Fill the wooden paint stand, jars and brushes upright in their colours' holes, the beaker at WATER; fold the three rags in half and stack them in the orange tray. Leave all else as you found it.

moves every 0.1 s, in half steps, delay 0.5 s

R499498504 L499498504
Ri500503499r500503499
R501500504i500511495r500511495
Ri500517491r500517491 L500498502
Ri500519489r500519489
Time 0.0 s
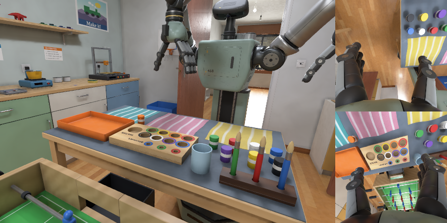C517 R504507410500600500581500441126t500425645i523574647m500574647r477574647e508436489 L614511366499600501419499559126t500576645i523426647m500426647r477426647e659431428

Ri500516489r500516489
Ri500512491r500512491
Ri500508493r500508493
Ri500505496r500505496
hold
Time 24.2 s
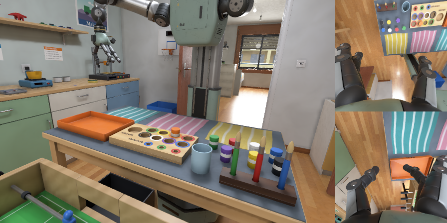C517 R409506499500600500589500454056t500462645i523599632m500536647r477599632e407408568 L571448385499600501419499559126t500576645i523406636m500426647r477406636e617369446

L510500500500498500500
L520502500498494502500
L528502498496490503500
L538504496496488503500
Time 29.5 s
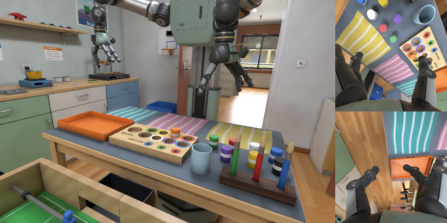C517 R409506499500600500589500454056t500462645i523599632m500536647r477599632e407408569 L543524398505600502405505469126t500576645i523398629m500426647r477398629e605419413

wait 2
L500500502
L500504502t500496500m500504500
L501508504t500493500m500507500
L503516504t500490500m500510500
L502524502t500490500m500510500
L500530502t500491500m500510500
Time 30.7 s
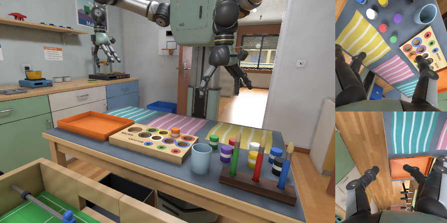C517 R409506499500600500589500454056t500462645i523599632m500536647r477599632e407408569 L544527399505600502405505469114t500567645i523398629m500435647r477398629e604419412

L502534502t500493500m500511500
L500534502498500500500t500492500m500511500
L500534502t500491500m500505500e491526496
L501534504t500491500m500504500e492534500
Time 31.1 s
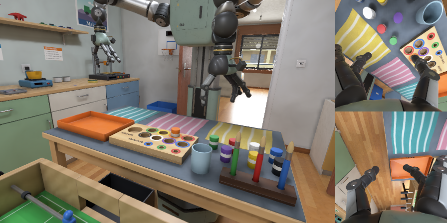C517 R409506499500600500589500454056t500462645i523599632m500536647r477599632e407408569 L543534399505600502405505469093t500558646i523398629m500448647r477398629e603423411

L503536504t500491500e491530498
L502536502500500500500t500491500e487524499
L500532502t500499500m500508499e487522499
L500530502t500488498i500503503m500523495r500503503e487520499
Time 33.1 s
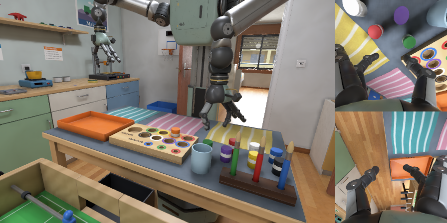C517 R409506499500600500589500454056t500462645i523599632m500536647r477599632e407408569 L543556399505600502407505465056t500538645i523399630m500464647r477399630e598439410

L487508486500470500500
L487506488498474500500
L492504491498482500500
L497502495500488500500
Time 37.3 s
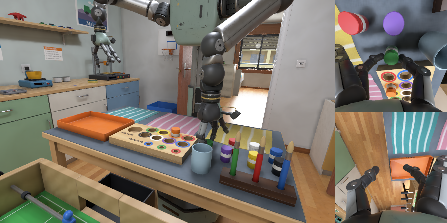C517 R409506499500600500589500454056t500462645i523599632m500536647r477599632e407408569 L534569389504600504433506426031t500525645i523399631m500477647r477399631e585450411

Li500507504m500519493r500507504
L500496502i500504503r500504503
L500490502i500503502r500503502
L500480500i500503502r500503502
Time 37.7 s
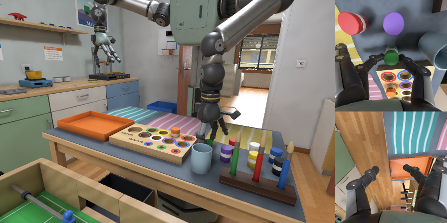C517 R409506499500600500589500454056t500462645i523599632m500536647r477599632e407408569 L534569389504600504433506426029t500525645i523405636m500478646r477405636e585450411

L502472500i500501500r500501500
L502460502
L503450504i500501500r500501500e507468494
L495442507i500504502r500504502
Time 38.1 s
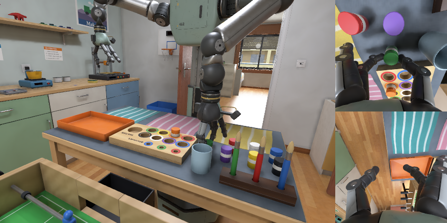C517 R409506499500600500589500454056t500462645i523599632m500536647r477599632e407408569 L534569389504600504433506426029t500524645i523413641m500478646r477413641e585450411

L481440514
L465454526i500505502r500505502
L446476536
L435494542
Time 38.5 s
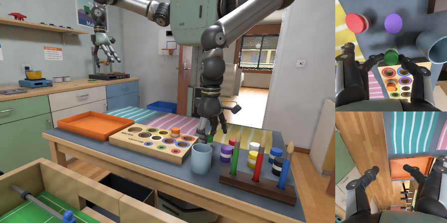C517 R409506499500600500589500454056t500462645i523599632m500536647r477599632e407408569 L534563389504600504433505426029t500524645i523414642m500478646r477414642e587447410

L430500545i500502501r500502501
L432498547
L434498545
L434498545
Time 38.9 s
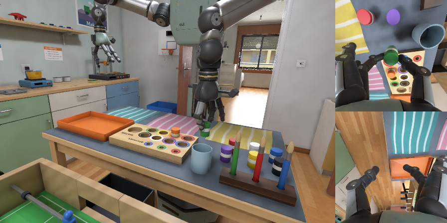C517 R409506499500600500589500454056t500462645i523599632m500536647r477599632e407408569 L530552392504600504433505426029t500524645i523419644m500478646r477419644e587440409

L434498545
L432498547
L434498545e433504520
L434498545e429504523
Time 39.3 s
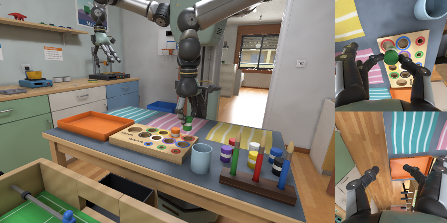C517 R409506499500600500589500454056t500462645i523599632m500536647r477599632e407408569 L515551401504600504433506426029t500524645i523422645m500478646r477422645e576442410

L437498542
L447508538
L459520529
L477532517
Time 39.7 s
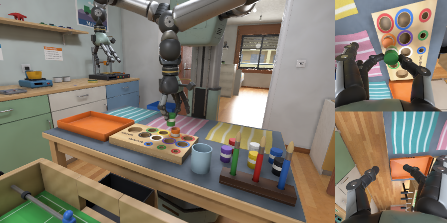C517 R409506499500600500589500454056t500462645i523599632m500536647r477599632e407408569 L500551411504600504433506426029t500524645i523422645m500478646r477422645e563444413

L493534508
L500528502
L502520502
L504510499
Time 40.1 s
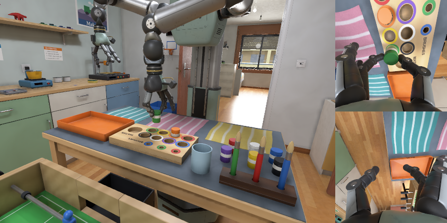C517 R409506499500600500589500454056t500462645i523599632m500536647r477599632e407408569 L486552420504600504434506426029t500524645i523422645m500478646r477422645e549446418

hold
hold
hold
L502498502
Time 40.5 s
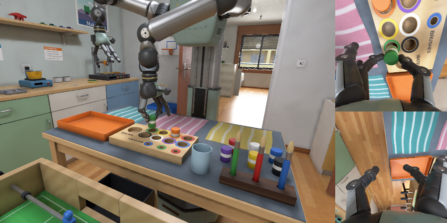C517 R409506499500600500589500454056t500462645i523599632m500536647r477599632e407408569 L483559422504600504433506426029t500524645i523422645m500478646r477422645e545450421

hold
L502500502
L504502501
L504504501
L504504501
L504506501
L504508501
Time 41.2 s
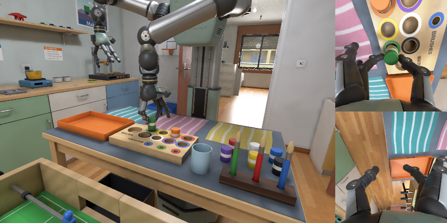C517 R409506499500600500589500454056t500462645i523599632m500536647r477599632e407408569 L483560422504600504433506426029t500524645i523422645m500478646r477422645e545451421

L504508501
L504506499
L504504499
hold
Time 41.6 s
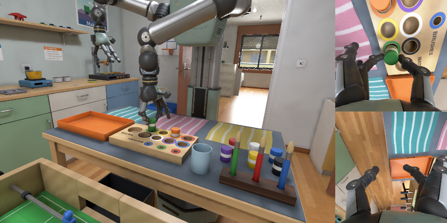C517 R409506499500600500589500454056t500462645i523599632m500536647r477599632e407408569 L483561422504600504433506426029t500524645i523422645m500478646r477422645e545452422

hold
L502498502
hold
hold
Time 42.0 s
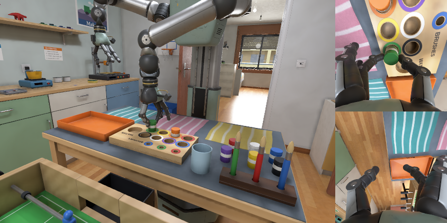C517 R409506499500600500589500454056t500462645i523599632m500536647r477599632e407408569 L483563422504600504433506426029t500524645i523422645m500478646r477422645e544453422

L502500500
L502502500
L504504501
L504508501
L504510501
L502508502
L502506502
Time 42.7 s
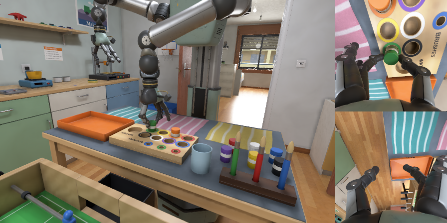C517 R409506499500600500589500454056t500462645i523599632m500536647r477599632e407408569 L483564422504600504433506426029t500524645i523422645m500478646r477422645e544453422

hold
L502502502
hold
hold
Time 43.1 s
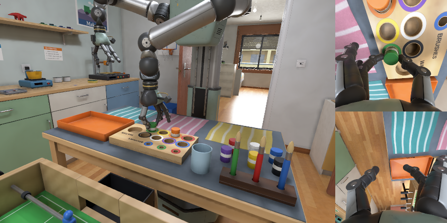C517 R409506499500600500589500454056t500462645i523599632m500536647r477599632e407408569 L483566422504600504433506426029t500524645i523422645m500478646r477422645e544454423

Lt500508500i500493497m500496500r500493497
Li500492496r500492496
Lt500508500i500492496m500496500r500492496
Lt500508500i500492495m500495500r500492495
Lt500504500i500492495m500494500r500492495
Lt500501500i500493495r500493495
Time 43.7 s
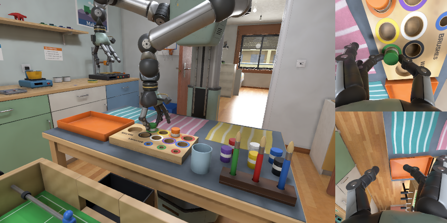C517 R409506499500600500589500454056t500462645i523599632m500536647r477599632e407408569 L483566422504600504434506425029t500524645i523422645m500478646r477422645e544455423

Li500493495r500493495
Li500493495r500493495
Li500493494r500493494
Li500494495r500494495
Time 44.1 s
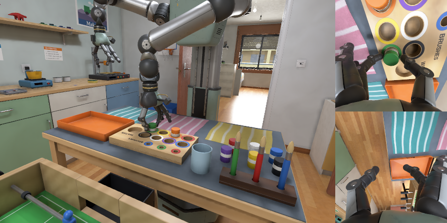C517 R409506499500600500589500454056t500462645i523599632m500536647r477599632e407408569 L483567422504600504433506426041t500532645i523413641m500473646r477413641e543455423

Li500495495r500495495
Li500496497r500496497
hold
hold
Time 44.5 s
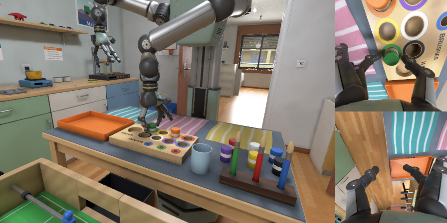C517 R409506499500600500589500454056t500462645i523599632m500536647r477599632e407408569 L483567422504600504433506426047t500533645i523404634m500469646r477404634e544455423

Li500500499r500500499
L504498499i500498498r500498498
hold
L504498501i500497497r500497497
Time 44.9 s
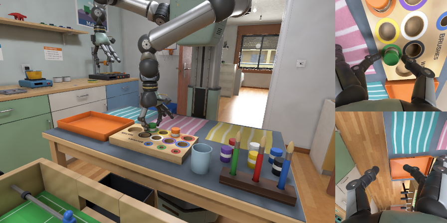C517 R409506499500600500589500454056t500462645i523599632m500536647r477599632e407408569 L483567422504600504433506426047t500533645i523397629m500469646r477397629e544455423

Li500498497r500498497
Li500498498r500498498
L504494499t500502500i500501501m500497500r500501501
L504488499
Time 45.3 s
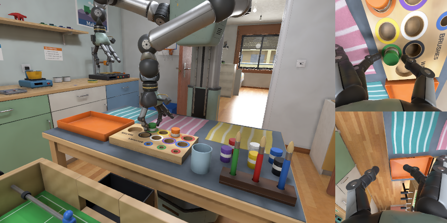C517 R409506499500600500589500454056t500462645i523599632m500536647r477599632e407408569 L483567422504600504433506426047t500533645i523397629m500469646r477397629e544455423

L502476502i500502502r500502502
L502464502i500501501r500501501
L510454498t500501500
L522448489
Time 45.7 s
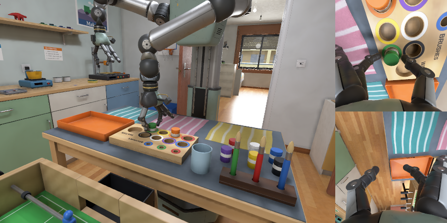C517 R409506499500600500589500454056t500462645i523599632m500536647r477599632e407408569 L483567422504600504433506426047t500533645i523396628m500469646r477396628e544455423

L542456477500504500500
L564476464500510500500
L579494457500514500500
L582498452500514500500e563484477
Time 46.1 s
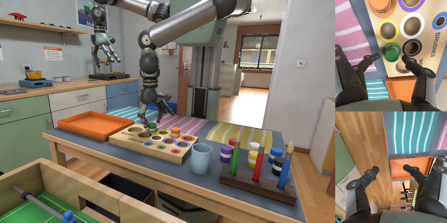C517 R409506499500600500589500454056t500462645i523599632m500536647r477599632e407408569 L483562422504600504433506426051t500535645i523397629m500466646r477397629e545452422

L584498452500512500500e559482479
L582498454502512500500
L582498454502512500500
L584498454500512500500
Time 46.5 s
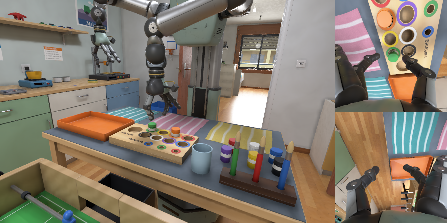C517 R409506499500600500589500454056t500462645i523599632m500536647r477599632e407408569 L492554417504600503431505428052t500535645i523397629m500466646r477397629e554447416

L584498452500512500500
L582498452500512500500
L584500452500512500500
L582500454500512500500
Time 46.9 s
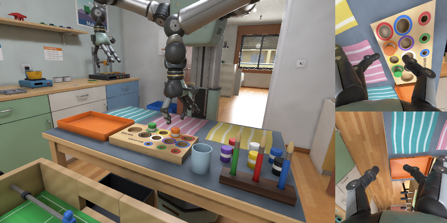C517 R409506499500600500589500454056t500462645i523599632m500536647r477599632e407408569 L509554407504600503424505435052t500535645i523397629m500466646r477397629e569443411

L582498454500512500500
L582498454500512498500
L582498454500512498500e538490504
L580498455500512500500e536490505
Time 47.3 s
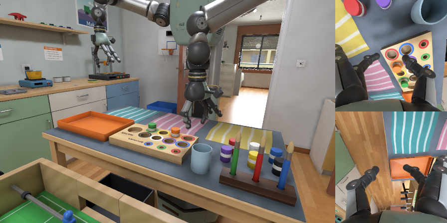C517 R409506499500600500589500454056t500462645i523599632m500536647r477599632e407408569 L526554396505600503418505442052t500535645i523397629m500466646r477397629e584441409

L580498455498512500500e533492503
L582498452498512500500e534496507
L582498454500514500500e532510506
L582498454500512500500e530512508
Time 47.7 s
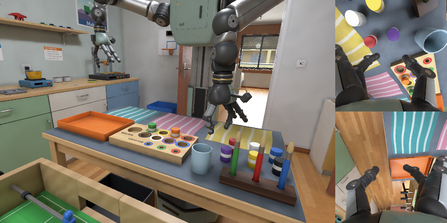C517 R409506499500600500589500454056t500462645i523599632m500536647r477599632e407408569 L544554385505600503413506450052t500535645i523397629m500466646r477397629e596439410

L575502458500512500500
L568504461500512500500
L550514473500508498500
L530526486
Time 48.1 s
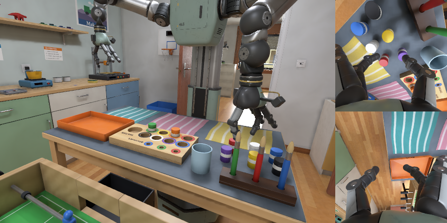C517 R409506499500600500589500454056t500462645i523599632m500536647r477599632e407408569 L561554375505600502409505458052t500535645i523397629m500466646r477397629e604437411

L515530495
L506522499498500500500
L500514502
hold
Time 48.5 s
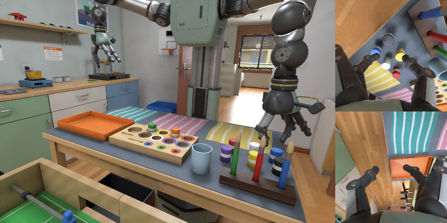C517 R409506499500600500589500454056t500462645i523599632m500536647r477599632e407408569 L577555365505600502406505467052t500535645i523397629m500466646r477397629e610439413

hold
hold
hold
hold
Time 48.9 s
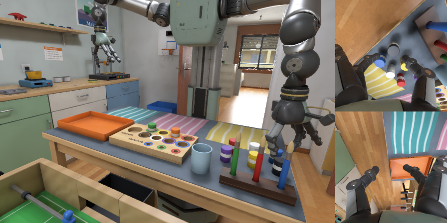C517 R409506498500600500589500454056t500462645i523599632m500536647r477599632e407408569 L581561362506600502405506469052t500535645i523397629m500466646r477397629e608442413

L498496502
hold
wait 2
L500502502
L500504502
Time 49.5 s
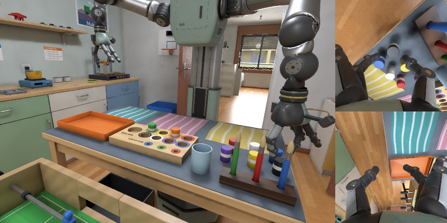C517 R409506499500600500589500454056t500462645i523599632m500536647r477599632e407408569 L581561362505600501405506469052t500535645i523397629m500466646r477397629e608442413

L500510502
L500514502
L498518500
L498520500
L498520502
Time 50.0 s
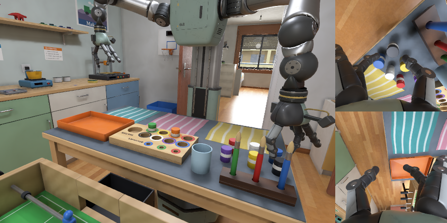C517 R409506499500600500589500454056t500462645i523599632m500536647r477599632e407408569 L581562362505600501405506469052t500535645i523397629m500466646r477397629e608443413

L500516500
L500510502
L500506502
hold
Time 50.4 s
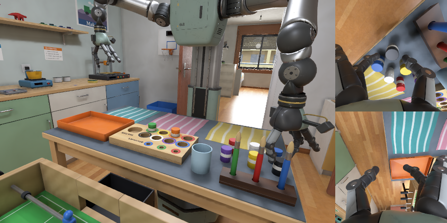C517 R409506499500600500589500454056t500462645i523599632m500536647r477599632e407408569 L581565362505600501405506469052t500535645i523397629m500466646r477397629e606445412

hold
hold
Lt500494501i500498498m500503501r500498498
hold
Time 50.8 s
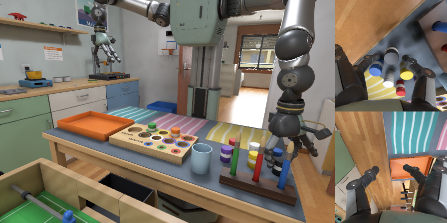C517 R409506499500600500589500454056t500462645i523599632m500536647r477599632e407408569 L581569362505600501405506469052t500535645i523397629m500466646r477397629e604447412

Lt500494501i500498498m500503501r500498498
Lt500493501i500497497m500503501r500497497
Lt500493500m500503501
Lt500492500m500504501
Lt500492499m500505500
Lt500492500m500505500
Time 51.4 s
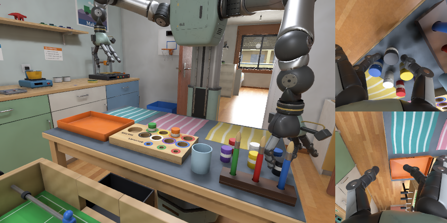C517 R409506499500600500589500454056t500462645i523599632m500536647r477599632e407408569 L580569362505600501405506469045t500531645i523397628m500468647r477397628e604448412

Lt500493500m500506500
Lt500493500
Lt500491498
Lt500489497
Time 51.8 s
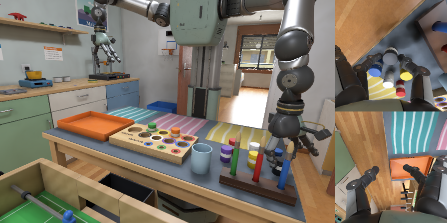C517 R409506499500600500589500454056t500462645i523599632m500536647r477599632e407408569 L580569362505600501405506469034t500524646i523394626m500472648r477394626e604448412

Lt500487496
Lt500486494
L503496504t500486494
L503490504
L500478502
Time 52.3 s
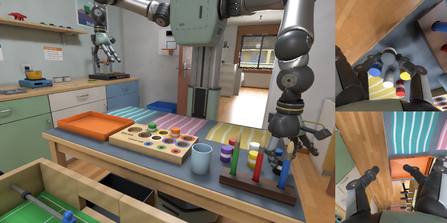C517 R409506499500600500589500454056t500462645i523599632m500536647r477599632e407408569 L580569362505600501405505469030t500519646i523394626m500472649r477394626e604448412

L498466502
L498454502
L500442502
L489438506
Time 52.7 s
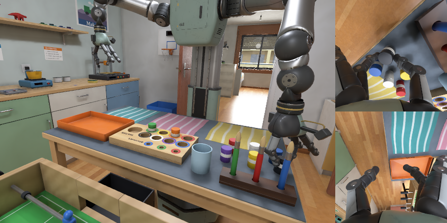C517 R409506499500600500589500454056t500462645i523599632m500536647r477599632e407408569 L581569362506600501405506469029t500513644i523394626m500467650r477394626e604448412

L471442516
L448458525
L431480533
L422494537
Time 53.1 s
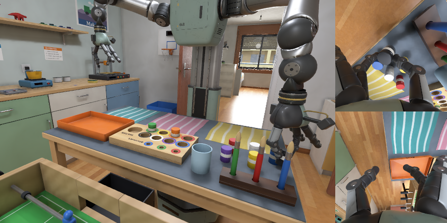C517 R409506499500600500589500454056t500462645i523599632m500536647r477599632e407408569 L580561362505600501405505469029t500512644i523394626m500465650r477394626e607443412

L422500539
L422498539
L420498539
L422498537
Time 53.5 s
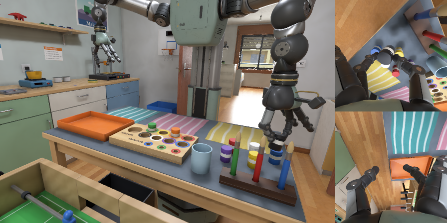C517 R409506499500600500589500454056t500462645i523599632m500536647r477599632e407408569 L573551365505600501405505469029t500512644i523394626m500465650r477394626e610437413

L422498537
L424498538
L424498538
L422498537
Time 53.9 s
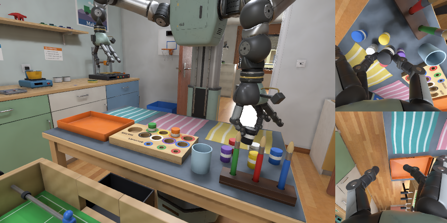C517 R409506499500600500589500454056t500462645i523599632m500536647r477599632e407408569 L555551373506600501405506469029t500512644i523394626m500465650r477394626e603438411

L422498537
L424498536
L424498536
L422498537e431504510
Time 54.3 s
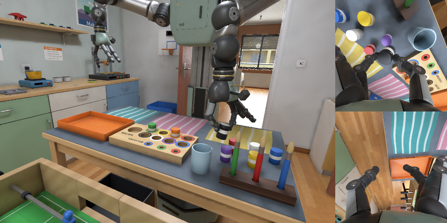C517 R409506499500600500589500454056t500462645i523599632m500536647r477599632e407408569 L539551382506600501405506469029t500512644i523394626m500465650r477394626e592439410

L424498536e425506512
L422496537e424506516
L422498539
L424498538
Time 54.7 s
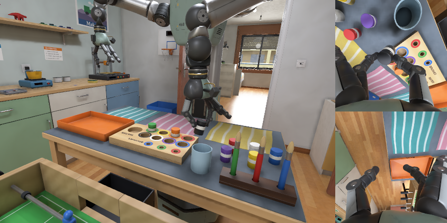C517 R409506499500600500589500454056t500462645i523599632m500536647r477599632e407408569 L521551389506600501405506469029t500512644i523394626m500465650r477394626e580441410

L426498536
L426498536
L424498536
L432504535
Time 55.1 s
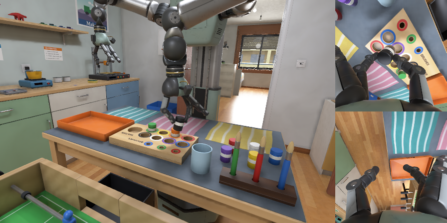C517 R409506499500600500589500454056t500462645i523599632m500536647r477599632e407408569 L504551397506600501405506469029t500512644i523394626m500465650r477394626e565442412

L445518528
L467530517498500502500
L488536509
L502530500
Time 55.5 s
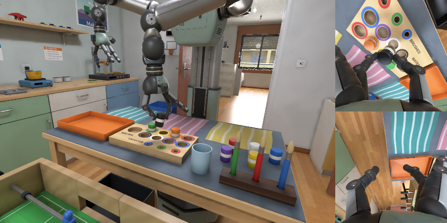C517 R409506499500600500589500454056t500462645i523599632m500536647r477599632e407408569 L487551405506600501405506469029t500512644i523394626m500465650r477394626e550444418

L504522499
L502512502
hold
hold
